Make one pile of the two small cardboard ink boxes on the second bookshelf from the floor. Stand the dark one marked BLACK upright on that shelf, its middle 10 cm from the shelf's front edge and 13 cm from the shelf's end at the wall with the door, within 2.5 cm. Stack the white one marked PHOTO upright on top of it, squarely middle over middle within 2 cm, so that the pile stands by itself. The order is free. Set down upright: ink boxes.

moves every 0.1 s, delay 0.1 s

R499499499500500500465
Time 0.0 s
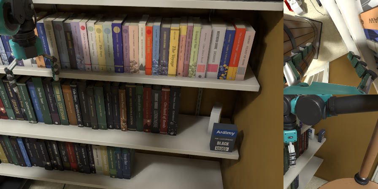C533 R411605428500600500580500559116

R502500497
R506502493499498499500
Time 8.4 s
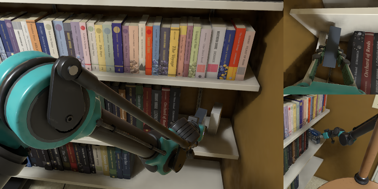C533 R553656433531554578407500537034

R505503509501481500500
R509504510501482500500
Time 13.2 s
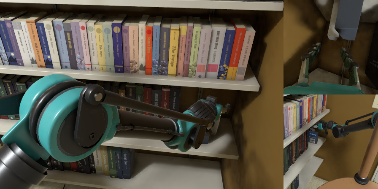C533 R574641451548538579415500552070

R503505510499504500500
R504510510497505501500
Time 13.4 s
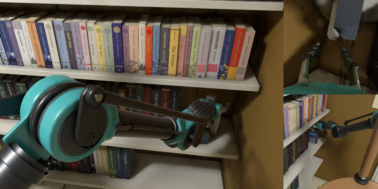C533 R575642453550538578416500554070

R503514510497505502500
R503516508498504502500
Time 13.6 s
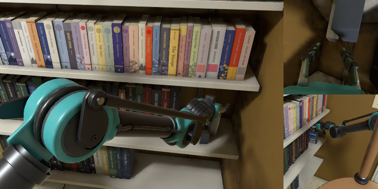C533 R576645455553541575418500558070

R502513505499503501500
R502508503499501500460
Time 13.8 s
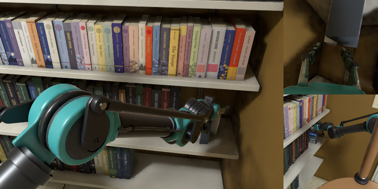C533 R577650457554543572420499560070

R501503502499500500460
R500501501500500500460
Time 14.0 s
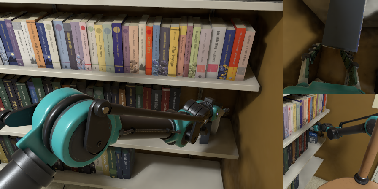C533 R577651458554543572420500560070

hold
R499499499500500500465
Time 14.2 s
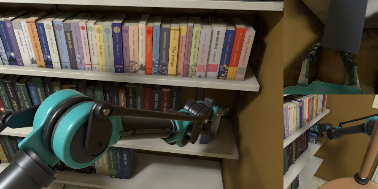C533 R577651458554543572420500560052

R500498499
hold
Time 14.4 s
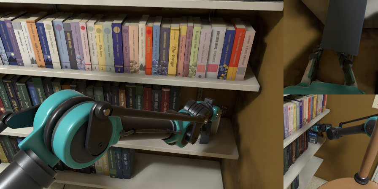C533 R577651458554543572420500560034

hold
hold
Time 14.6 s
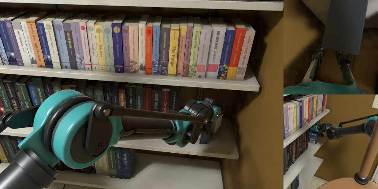C533 R577651458554543572420500560034

R500494499
R503490497500499500500
R508487493500497500500
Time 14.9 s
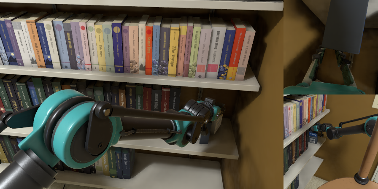C533 R578650457554543572420500560034

R512485488500494500500
R511485480500491500500
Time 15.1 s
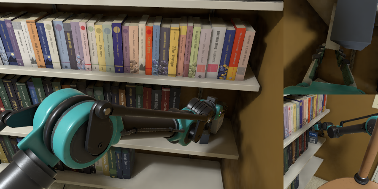C533 R581647455551544574417500556034

R507485472500488500500
R499483466501485500500
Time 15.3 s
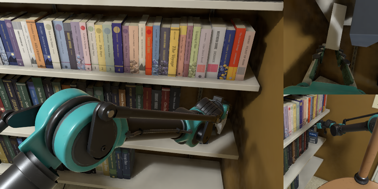C533 R583644449544544578413500549034

R493479462501484500500
R491474466500485500500
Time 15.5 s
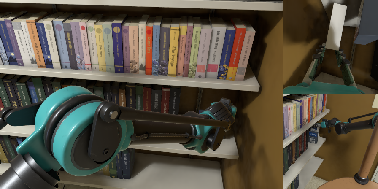C533 R581639440535543583408500538034

R492471473500486500500
R493468481500487500500
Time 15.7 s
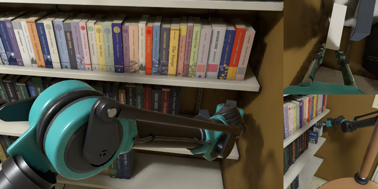C533 R580635435528543586405500531034

R492467487500489500500
R488473494500491500500
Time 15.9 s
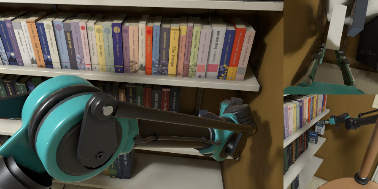C533 R579628432520543588402500522034

R486480501501493500500
R487488504501496500500
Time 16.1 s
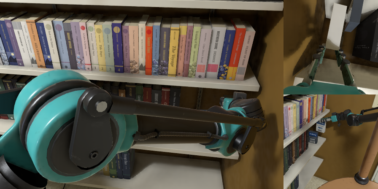C533 R575622431513543589401500515034

R490493505500497500500
R494496503
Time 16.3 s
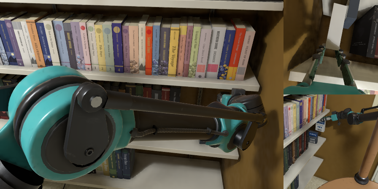C533 R574621432512543590401500513034

R497498501
hold
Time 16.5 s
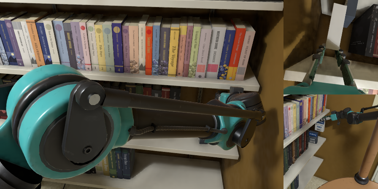C533 R573620432511543590401500512034

hold
R503499498
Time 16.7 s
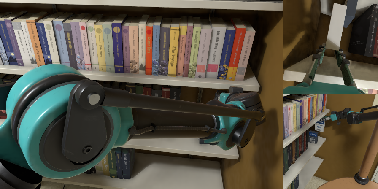C533 R573621432511543590401500512034

R505498497
R502497496
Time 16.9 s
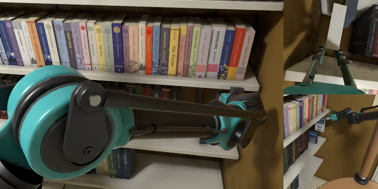C533 R574621432511543590401500512034

R497496496
R492496500
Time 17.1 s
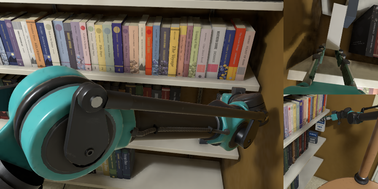C533 R574620431511543590401500512034

R488496505500499500500
R484498512500498500500
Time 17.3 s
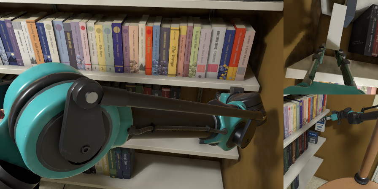C533 R571620432510543590401500512034

R483499517500498500500
R484500517500498500500
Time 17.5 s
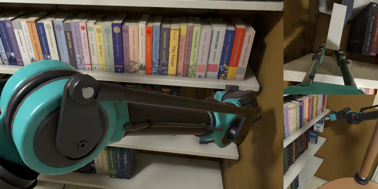C533 R567620437509543590400500510034

R486501514500498500500
R489502512
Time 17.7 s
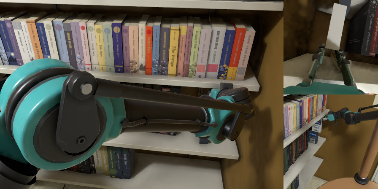C533 R565620439508543590400500509034

R492502508500499500500
R495502505
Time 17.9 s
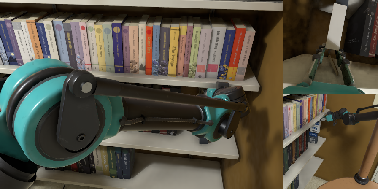C533 R563621441507543590400500508034

R497502503
R498501501
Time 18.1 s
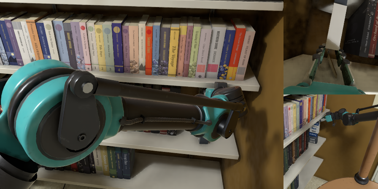C533 R563622442507543590400500508034

R499500500500500500540
R499499500500500500540
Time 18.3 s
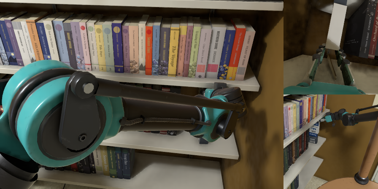C533 R562622442507543590400500508034

R499499500500500500540
R499500500500500500540
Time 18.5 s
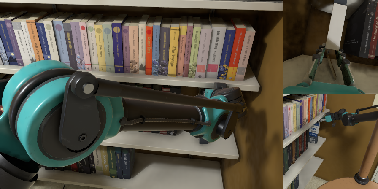C533 R562622442507543590400500508034

R499499500500500500540
R499498500500500500540
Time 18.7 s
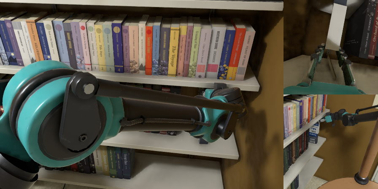C533 R562623442507543590400499508052

hold
hold
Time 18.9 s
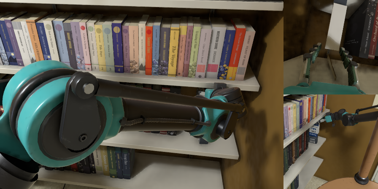C533 R562623442507543590400499508074

hold
hold
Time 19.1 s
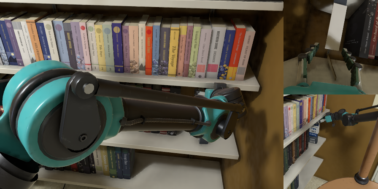C533 R562623442507543590400499508080

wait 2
R499499494
R498499487
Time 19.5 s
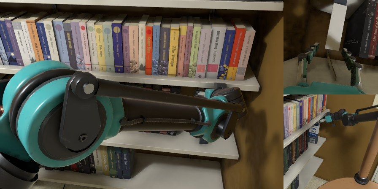C533 R562623441507543590400499508080

R497498478
R497498470
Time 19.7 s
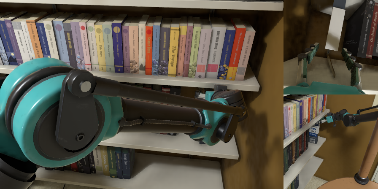C533 R562623435507543590400499508080

R497498462
R496498458
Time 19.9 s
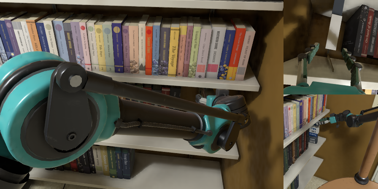C533 R561623426507543590400500508080

R496499461
R496499468
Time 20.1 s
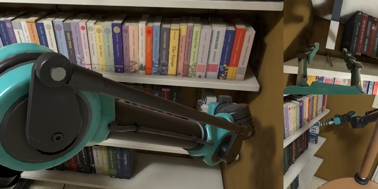C533 R561623419507543590400500508080

R498499477
R498499486
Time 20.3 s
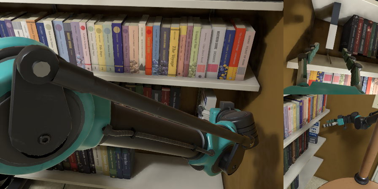C533 R560623413507543590400500508080

R499498493
hold
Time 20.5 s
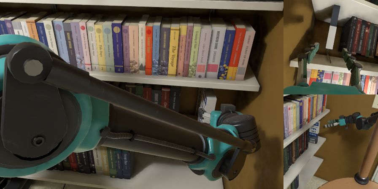C533 R560623412507543590400499508080

hold
hold
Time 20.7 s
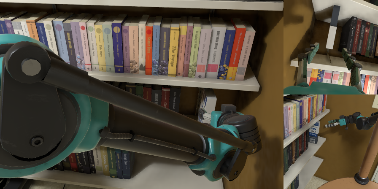C533 R560623412507543590400499508080

R499499500
hold
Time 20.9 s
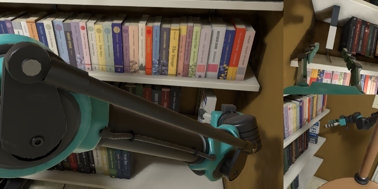C533 R560623412507543590400499508080

hold
hold
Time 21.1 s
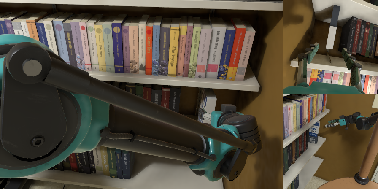C533 R560623412507543590400499508080

hold
hold
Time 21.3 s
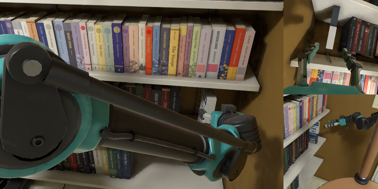C533 R560623412507543590400499508080

done
